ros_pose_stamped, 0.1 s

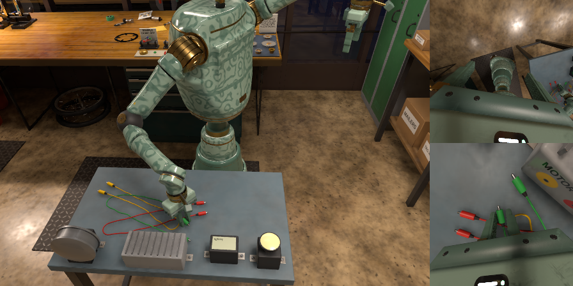R 238 -561 16, 15 -4 -99, -21 -98 1, 20. L 511 133 477, 0 0 -100, 0 -100 0, 110. Base. Camera 723 -1021 937, -45 61 -65, 83 56 -4
right_pose: {position: {x: 0.2377, y: -0.5610, z: 0.0155}, orientation: {x: 0.992, y: -0.103, z: 0.075, w: 0.013}}
right_gripper: {position: 0.0205}
left_pose: {position: {x: 0.5114, y: 0.1329, z: 0.4775}, orientation: {x: 1.000, y: 0.000, z: 0.002, w: 0.001}}
left_gripper: {position: 0.1100}
base: {forward: 0.0000, left: 0.0000, turn_left: 0.000}

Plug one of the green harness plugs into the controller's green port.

right_pose: {position: {x: 0.2378, y: -0.5608, z: 0.0122}, orientation: {x: 0.992, y: -0.103, z: 0.075, w: 0.013}}
left_pose: {position: {x: 0.5115, y: 0.1331, z: 0.4773}, orientation: {x: 1.000, y: 0.000, z: 0.002, w: 0.001}}
base: {forward: 0.0001, left: 0.0000, turn_left: 0.000}
